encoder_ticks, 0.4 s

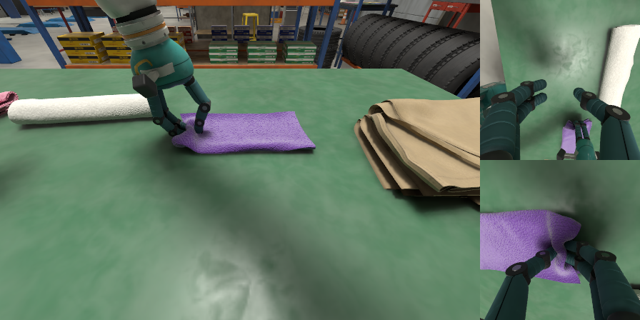R joints 110 -6 -123 40 -53 70 145, 498 95 840, 6 -20 -98, -5 98 -20, 9, tips 0 -13 147, 12 14 147, -12 12 148. L joints 107 93 -102 117 -77 72 44, 394 344 981, 2 -3 -100, 100 5 2, 41, tips 0 30 146, 12 -28 147, -12 -28 146. Torso joints 479. Base. Head 0 43. Camera 191 0 1039, 73 0 -68, 0 -100 0
3303,1980,647,2501,1444,2839,3698,9,0,-13,147,12,14,147,-12,12,148,3262,3101,884,3374,1173,2863,2548,41,0,30,146,12,-28,147,-12,-28,146,479,0,0,2048,2048,2536

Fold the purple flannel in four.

3316,2018,656,2567,1445,2790,3714,0,0,-11,145,12,5,147,-12,2,147,3262,3101,884,3374,1173,2863,2547,41,0,30,146,12,-29,146,-12,-29,146,479,0,0,2048,2048,2536
